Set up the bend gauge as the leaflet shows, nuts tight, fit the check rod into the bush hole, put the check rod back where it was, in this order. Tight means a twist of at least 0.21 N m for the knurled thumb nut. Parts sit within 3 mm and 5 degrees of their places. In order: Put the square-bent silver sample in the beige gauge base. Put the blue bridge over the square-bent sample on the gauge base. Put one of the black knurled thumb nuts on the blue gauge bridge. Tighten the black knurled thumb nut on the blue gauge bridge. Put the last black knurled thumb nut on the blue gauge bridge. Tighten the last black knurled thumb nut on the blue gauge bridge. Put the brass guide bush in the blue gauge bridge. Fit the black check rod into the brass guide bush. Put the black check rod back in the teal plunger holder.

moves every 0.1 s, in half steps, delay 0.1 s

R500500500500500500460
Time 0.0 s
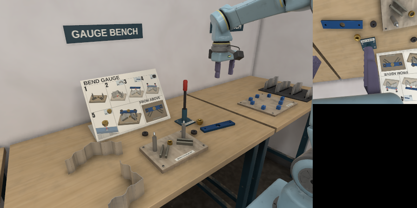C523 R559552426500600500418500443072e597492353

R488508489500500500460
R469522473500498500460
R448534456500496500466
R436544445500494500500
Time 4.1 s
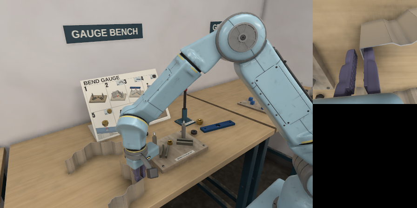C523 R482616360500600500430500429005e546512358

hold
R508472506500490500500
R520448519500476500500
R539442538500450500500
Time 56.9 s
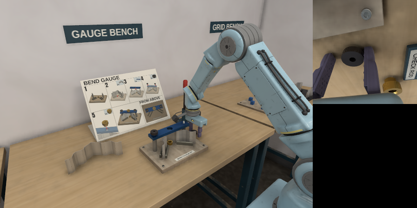C523 R540626446500600500444500583036e562517392

R500500500500500500470
hold
hold
R498472499500498500500
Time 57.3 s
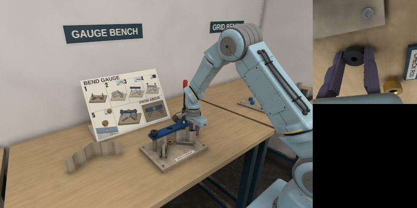C523 R540626446500600500444500583029e562517392

R494444499500492500500
R481422497500478500500
R468412497500464500500
R462408492501452498500
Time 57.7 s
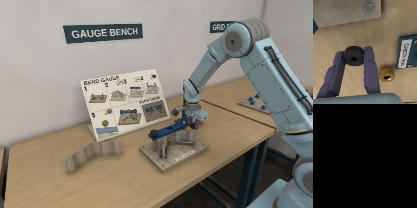C523 R538616446500600500437500578029e565512388

R461412485501442498500
R464432473500430500500
R470454462500422500500
R476474454500418500500
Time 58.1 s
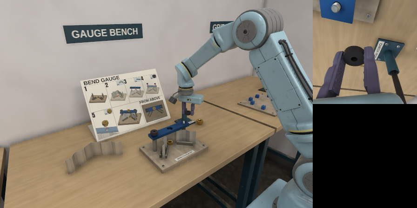C523 R530597442500600501410500544029e569507381

R477488448500418500500
R482500451500424500500
R485504454500432500500
R489508468500452500500
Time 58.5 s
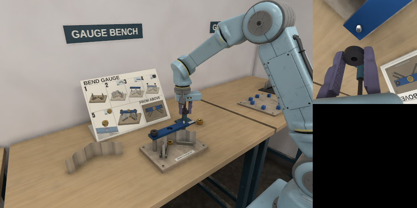C523 R525594431500600501401500484029e573503377

R495508479500468500500
R497506492
R499502497500496500500
hold
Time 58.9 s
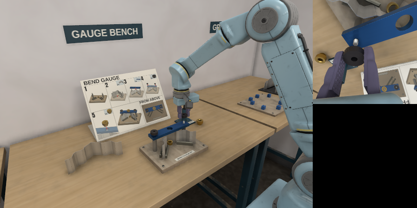C523 R523596426500600501409500459029e574503376

hold
R502510501
R502520501
R502522501498500499500
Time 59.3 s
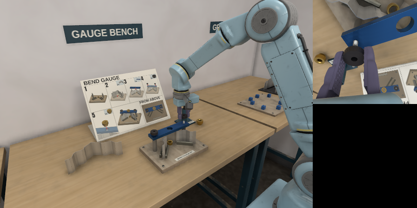C523 R523597426500600501409500459029e573503376

R500516500
R500514500
R500512500
R500508500
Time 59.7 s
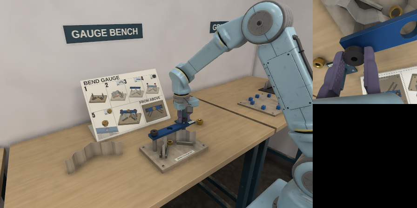C523 R524601426500600500409500459029e572504378

hold
hold
R499502502500510500500
R500502504500526500500
R500502509500562500500
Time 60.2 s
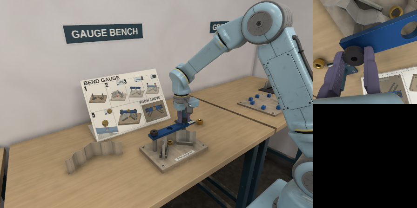C523 R523601426500600500407500464029e572504378

R500502513500598500500
R503502515500616500500
R506502514500620500500
R510502512500620500500
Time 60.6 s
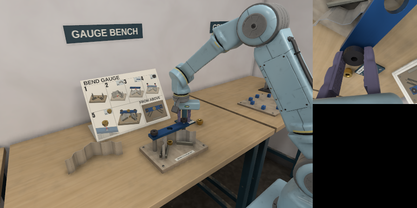C523 R523601429500600500403500524029e568505376

R513504509500620500500
R515504505501618498500
R516504504499618497500
R516504499498618499500
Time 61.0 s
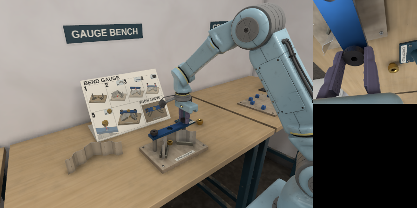C523 R526601431500600500468500595029e562506372

R516504495500618500500
R515504492498618499500
R514504489498614499500
R510504489498594499500
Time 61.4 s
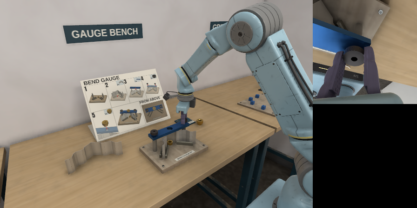C523 R529601431500600500544500590029e559506368

R507504490498568499500
R504504493498536499500
hold
hold
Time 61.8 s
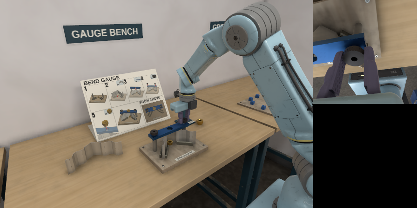C523 R530601430500600501582500557029e556507364

R500504496498500499514
R500504496498500499509
hold
hold
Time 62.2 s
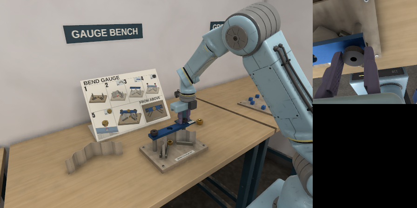C523 R530601430500600500583500556036e555507364

R498502499500492500500
R496500504500450500500
R492498512499406502500
R488498514499386502500
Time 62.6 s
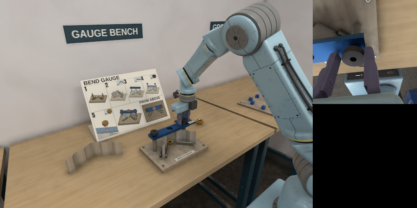C523 R530601430500600501573499568038e556507365

R487498509500382500500
R483498503500382500500
R482498500500384500500
R483500498500384500500e523496525
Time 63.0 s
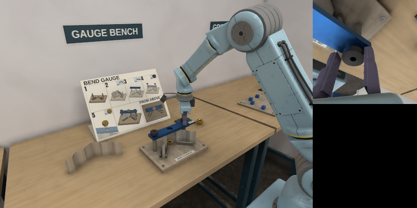C523 R527601432500600500495500600038e561506371

R485500495500386500500
R487500491499386502500
R489500486500386500500
R494500486500384500500
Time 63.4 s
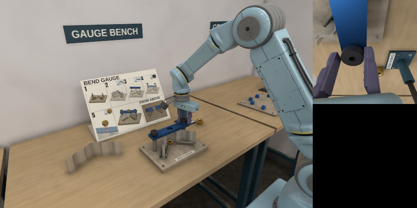C523 R524601430500600500420500560038e566505376

R496500482500382500500
R500500482500382500500
R505500482500384500500
R507500486500388500500
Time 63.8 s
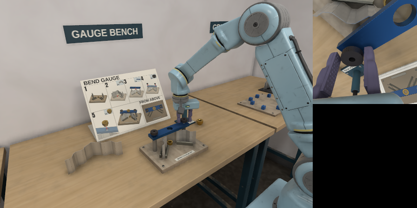C523 R523601426500600500406500465038e572504378

R509500487500390500500
R513500488500388500500
R515500492500388500500
R515500497500392500500
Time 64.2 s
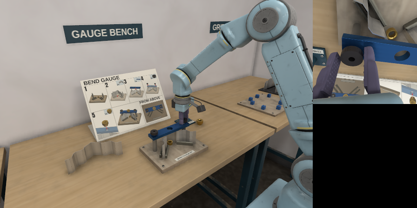C523 R525601424500600500464500407038e578503380

R514500498500396500500
R515500501500394500500
R516500504498392499500
R516500508498392499500
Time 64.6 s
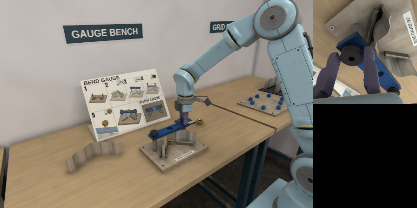C523 R528601424500600500542500409038e583503383

R512500511500394500500
R510500512500396500500
R506500514500394500500
R503500515500396500500e526514533
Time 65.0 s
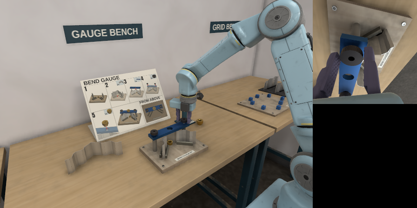C523 R531601426500600500594500467038e588504388

R500500513498416499500e520516531
R497500510498438499500
R496500504500468500500
hold
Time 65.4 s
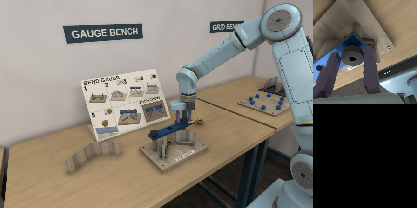C523 R531601428500600500598500520038e591507392

hold
hold
R499500497500510500462
R498500495500526500500
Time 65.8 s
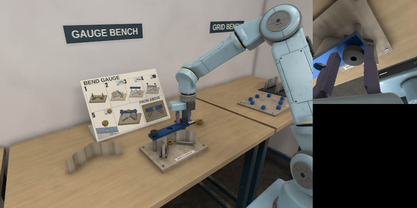C523 R531601428500600500597500524038e591507393

R497502492500560500500
R497502487500592500500
R496502487500606500500
R493502487502610501500
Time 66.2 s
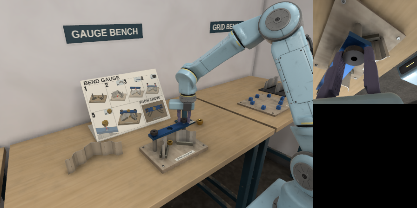C523 R530601426500600500593500463029e588505388

R490502488502610501500
R488502492502610501500
R488502494502610501500
R486500497502610501500
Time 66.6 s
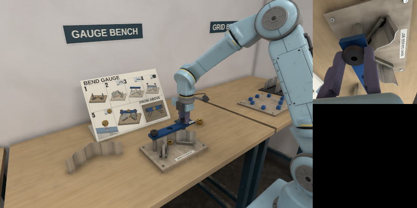C523 R528601424500600500535500406029e582503383

R487500500502608501500
R487500503502608501500
R488500505502610501500
R489500508500610500500
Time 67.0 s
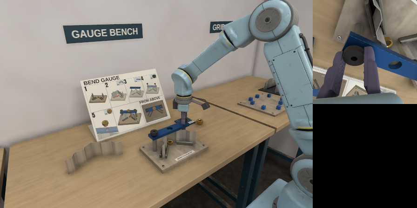C523 R525601425500600500456499410029e577503380

R491500509501612498500
R494500512501614498500
R495500513500614500500
R500502513501614498500
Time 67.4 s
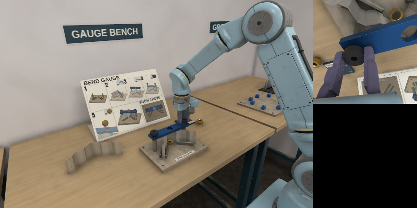C523 R523601427499600500404499473029e571504378

R503502513501616498500
R505502512501616498500
R508502511501616498500
R512502508498614499500
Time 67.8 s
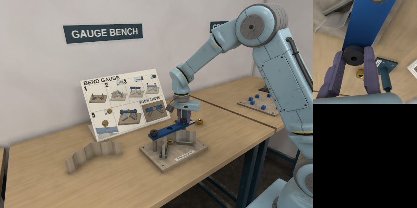C523 R524601430500600501418499557029e566505375

R512502506498616499500
R514502503498614499500
R515502501498614499500
R515502497498616499500
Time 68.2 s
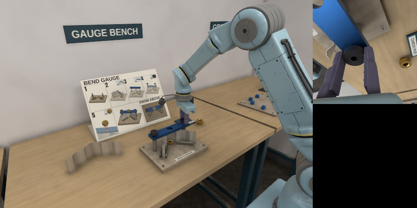C523 R527601431500600501490499599029e562506371

R514502494498616499500
R513502491498614499500
R510504489498602499500
R507504490498580499500
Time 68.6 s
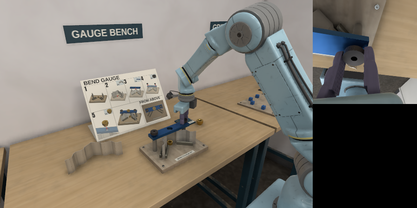C523 R529601431500600501561499579029e559506367

R504502493498550499500
R503502495498524499500
hold
hold
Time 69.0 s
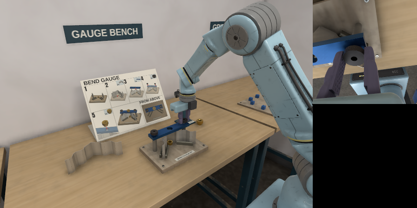C523 R530601430500600501583500555029e556507364

R499502497498498499515
R499502497498498499509
R499502497
hold
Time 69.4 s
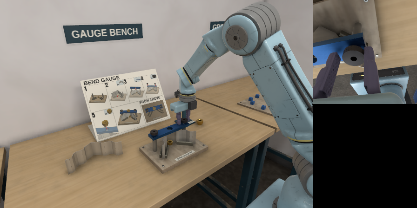C523 R530601430500600501583499555038e556507364

R498502499499492502500
R497502505499454502500
R495502511500410500500
R489500512500386500500
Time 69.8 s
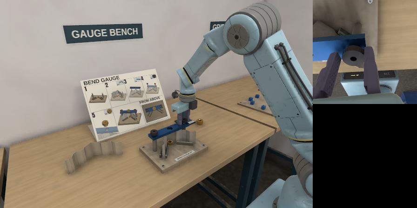C523 R530602431500600500560500580038e558507367

R487498509500382500500
R484500505500382500500
R481500502500384500500
R483500498500382500500
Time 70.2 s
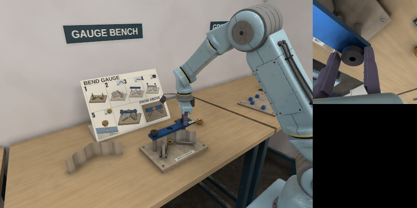C523 R527602432500600500487500599038e561506371

R486498493500384500500
R486498488500382500500
R488500487500384500500
R492500485498386499500
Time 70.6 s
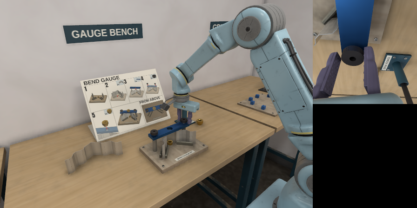C523 R523601430500600501415500553038e565506375

R495500484498384499500
R499500484500384500500
R505500482499382502500
R506500483499388502500e531494514
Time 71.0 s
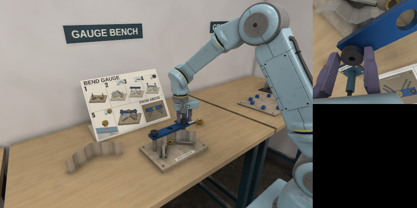C523 R523602427500600500405500468038e570505377

R509500487500388500500e531496514
R513500488500388500500e528496512
R513500491500390500500e526496511
R516500495500392500500
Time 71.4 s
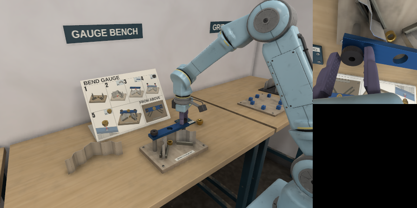C523 R525601424500600500461500408038e577504380

R516500499500392500500
R515500501500394500500
R516502504500392500500
R514500507500394500500
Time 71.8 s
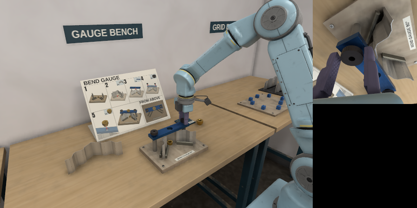C523 R528602424500600500540500408038e582503383

R512500511498394499500
R510500512498394499500
R508500515500394500500
R505500516500396500500
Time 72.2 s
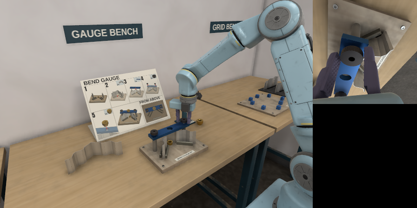C523 R531602426500600500594500465038e587504387

R500500513498414499500
R495500509498434499500
R496500504500464500500
hold
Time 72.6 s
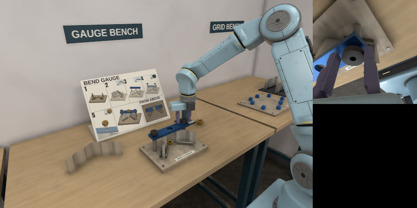C523 R531602428500600500597500523038e591507392

hold
R501500498500510500462
R500500496500526500500
R497500492500560500500
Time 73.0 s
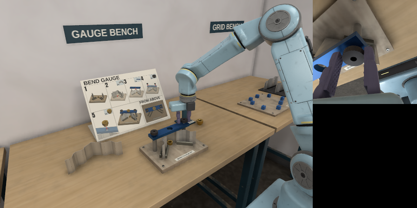C523 R531602428500600500598500519030e591507393

R497500487500592500500
R495500488502606501500
R493500487502608501500
R491500491502610501500
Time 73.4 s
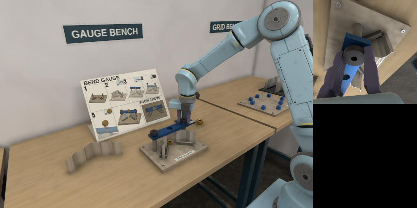C523 R530602425500600500583500444028e586504387

R490500493502608501500
R489500495502608501500
R487500498502610501500
R487500500502608501500
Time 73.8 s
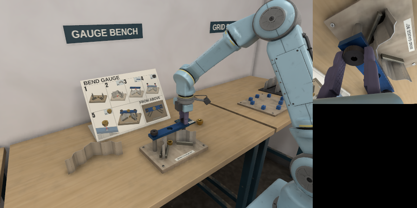C523 R528602424500600499525499403028e582503383

R487500503502608501500
R488500505503610499500
R489500508501610498500
R493500510501612498500
